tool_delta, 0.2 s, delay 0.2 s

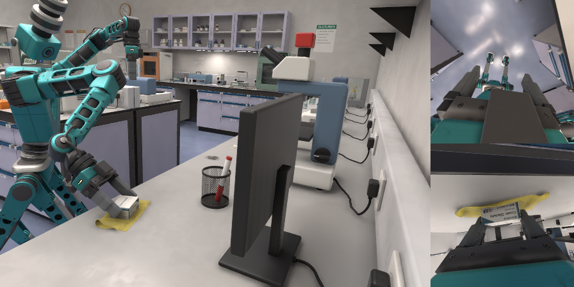R -221 358 667, 75 64 -13, 18 0 98, 74. L -354 72 1261, 0 100 0, 31 0 -95, 94. Camera 388, 1 27 96, 100 -5 0

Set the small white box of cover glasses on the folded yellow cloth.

R500500500500500500520 L500500500
